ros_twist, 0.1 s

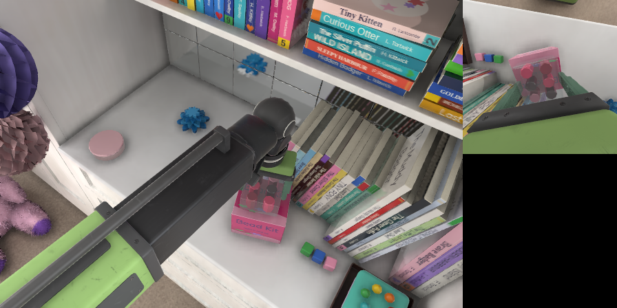R 760 -70 145, 7 2 -100, -36 93 0, 89. Camera 371 -248 816, 50 35 -79, 58 -81 1

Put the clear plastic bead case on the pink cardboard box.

twist: {linear: {x: 0.000, y: 0.000, z: 0.000}, angular: {x: 0.00, y: 0.00, z: 0.00}}
gripper: {position: 0.076}
